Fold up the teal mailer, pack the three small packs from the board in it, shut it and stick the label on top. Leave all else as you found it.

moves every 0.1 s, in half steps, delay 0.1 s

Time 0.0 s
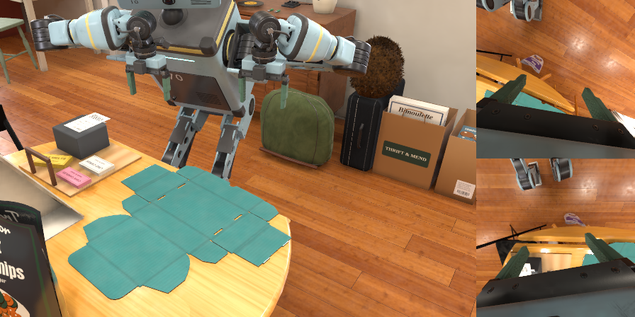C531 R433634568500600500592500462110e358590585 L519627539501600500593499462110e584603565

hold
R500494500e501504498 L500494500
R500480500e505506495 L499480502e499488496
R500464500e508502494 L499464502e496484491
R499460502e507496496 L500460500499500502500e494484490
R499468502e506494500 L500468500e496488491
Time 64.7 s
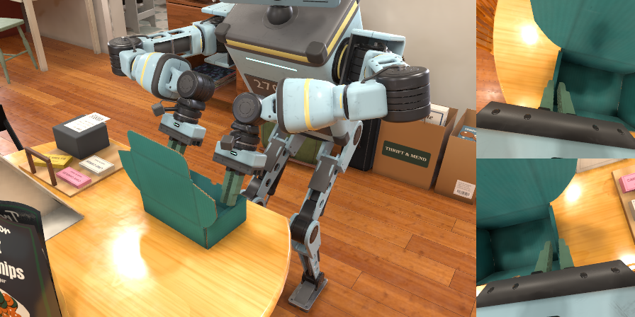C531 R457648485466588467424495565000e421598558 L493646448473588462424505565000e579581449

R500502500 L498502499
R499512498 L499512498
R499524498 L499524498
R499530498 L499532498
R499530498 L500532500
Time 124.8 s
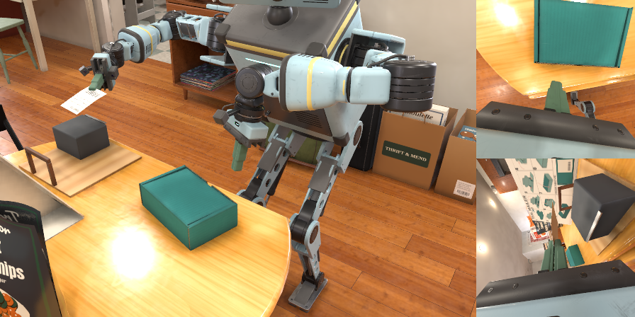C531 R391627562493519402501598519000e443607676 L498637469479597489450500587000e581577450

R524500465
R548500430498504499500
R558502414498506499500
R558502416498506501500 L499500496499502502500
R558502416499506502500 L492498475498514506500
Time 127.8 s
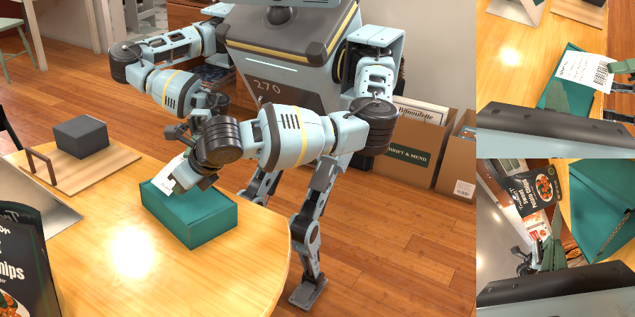C531 R471634476473517405516598513000e419603561 L466636447450579536558500582000e566599450

R509544498502502501500e512526487
R510550503e514526485
R511544507 L497504503
R510540509 L480516528499500502500
R509538506 L463532554497502503500
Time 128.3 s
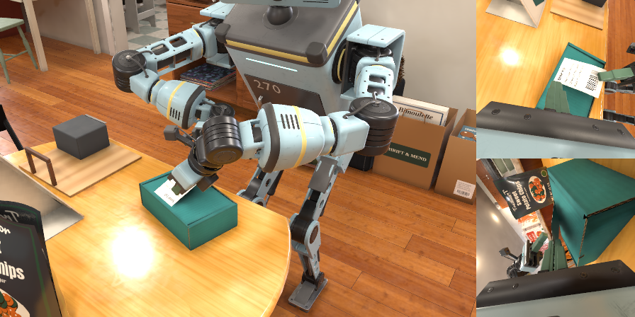C531 R474645477472517405516598513000e422611559 L464638449449579536558500582000e565599450

R503524503 L456542563497502503500
L460544556e475510510
L477542533499500502500e480514507
L491538510e493520504
L500524500
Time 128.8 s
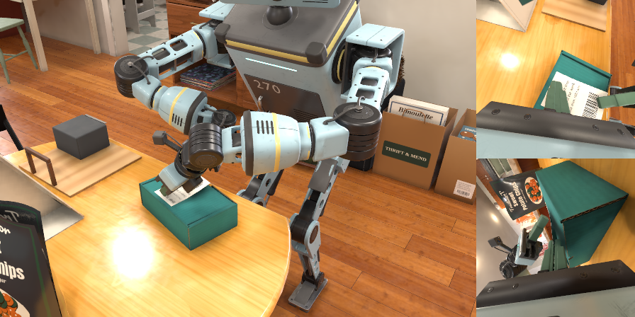C531 R474648478472517406516598513000e422613559 L456649460448578535559502581000e560604452

R502500501500500500511
R502496501
R503494505
R507494520
R511494538e494498507
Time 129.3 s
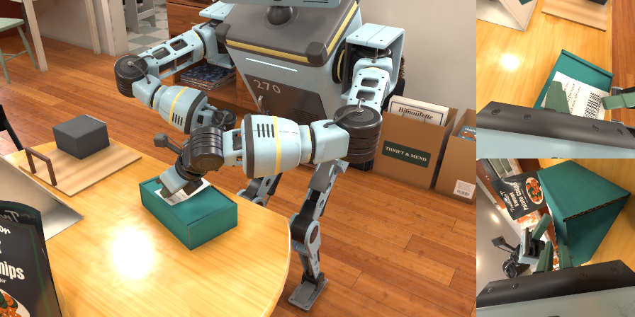C531 R475647479472517406516598513011e422613559 L456649460448578535559503581000e560604452

R509494544e494498509
R508494539e495504509
R506498524e497504505
hold
hold
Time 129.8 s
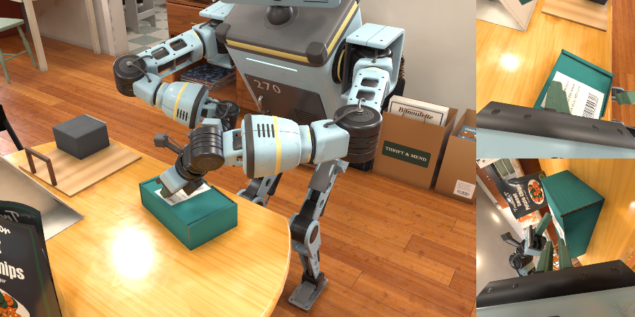C531 R477646488472517405516598513011e421614561 L456649460448578535558503581000e560604452

hold
hold
R492474508502490509510 L501492498
R479448517504482516520 L504476501
R456446524506480516500e449422573 L522478518
R439460525506480510510e446424602 L541500534
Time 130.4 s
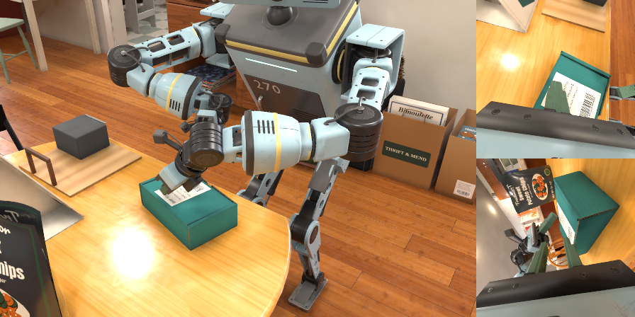C531 R472638491481518403505598517031e414603570 L458646462448578535558503581000e562602451

R429474527505482503500e451438622 L531524523
R422482527504484501509e464456629 L511536507
R418486528504484499500e474464636 L499526502
R416486527504484499510e487474633 L499514502
R417488525504486499500e498482624 L499494502e496502501
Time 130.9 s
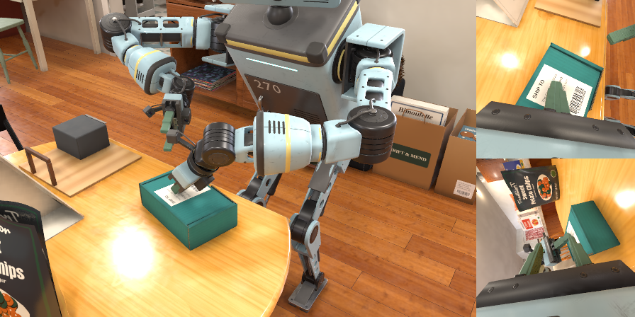C531 R451633498495522402501598521060e405591604 L462649465447578535558503581000e567604450

R425488524504486499500 L503476505e501482498
R454492517 L522478518
L540498529498500499500
L530524520
L511534507
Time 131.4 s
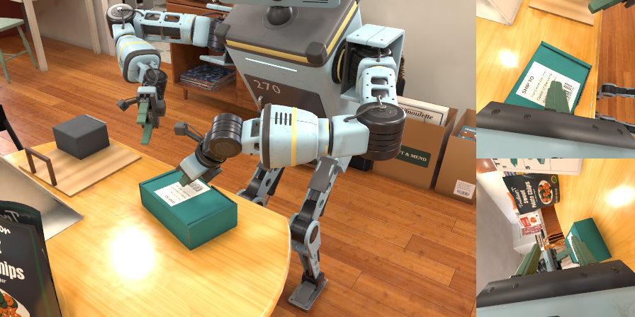C531 R441631501501523403499597523060e406590619 L467648469448578534558503581000e572602449

L499526502
L500514500
L500494500
L503474503
L520476518
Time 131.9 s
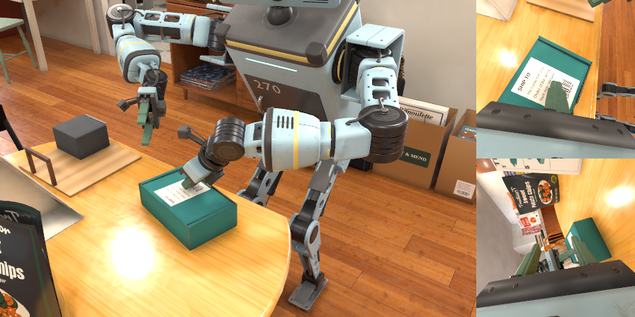C531 R440631501501524403500597524060e406590618 L468646470448578535559503581000e572601448

L537498531
L529526522
L510536509
L499526502
L502516501
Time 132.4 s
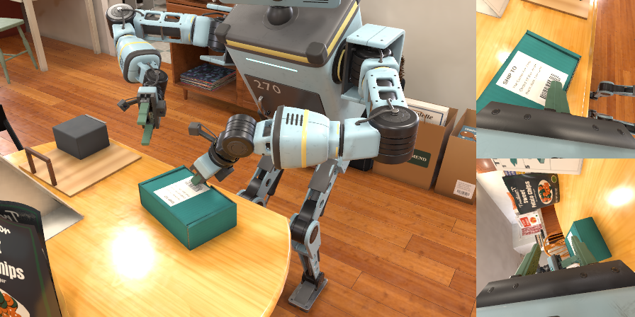C531 R441631501501523403499597523060e406590618 L472650474447578534558504581000e577603448

hold
hold
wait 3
R497500497
hold
hold
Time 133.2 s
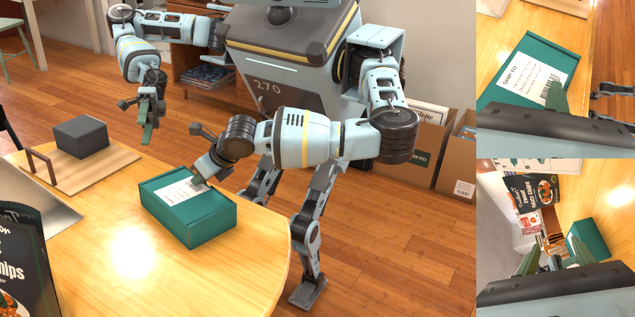C531 R440631501501523403499597523060e406590618 L472650474447578535558504581000e577603448

hold
L502490499e498484499
L506464491499498496515
L521448466497492495500
L542454443498486493526
L553462427498484491500
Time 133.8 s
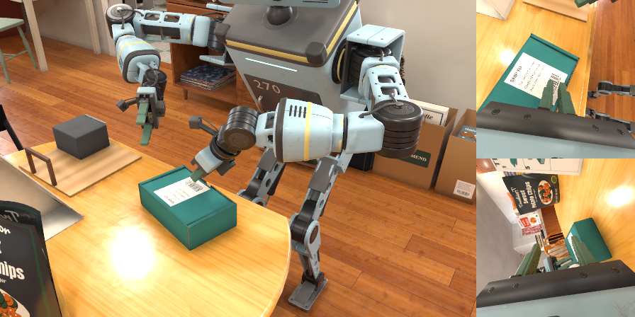C531 R440631501501523403500597523060e406590618 L476642469448580532555502583022e582597447

L554466421497482489516
L554468421497482489500
L554468423496482491517e541470503
L554468421496482491500
L551470427496484491500
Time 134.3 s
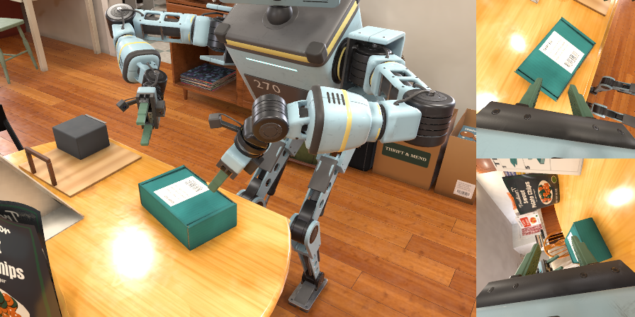C531 R440631501501523403499597523060e406589618 L491633448451585521540501592060e595590447

L532484457498490493500
L510492486
hold
hold
L500502500
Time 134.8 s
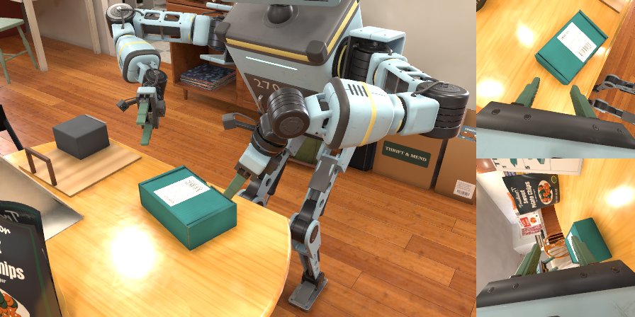C531 R440631501501524403500597524060e406589618 L497629441453587517534500594060e597589448

hold
hold
L500500500
hold
hold
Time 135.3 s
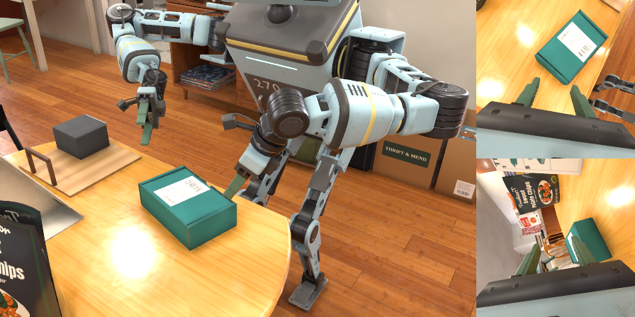C531 R440631501501524403500597524060e406589618 L497630441453587517534500594060e597589448

hold
hold
hold
hold
hold
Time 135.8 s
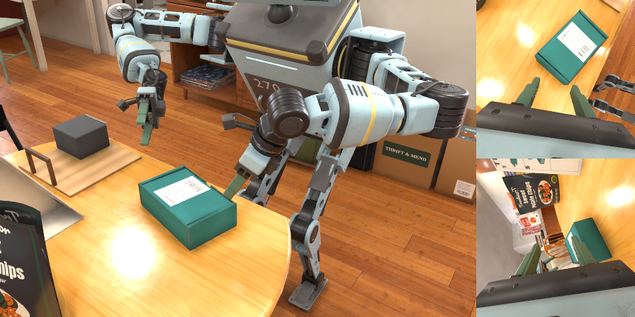C531 R440631501501524403500597524060e406589618 L497629441453587517534500594060e597589448

done
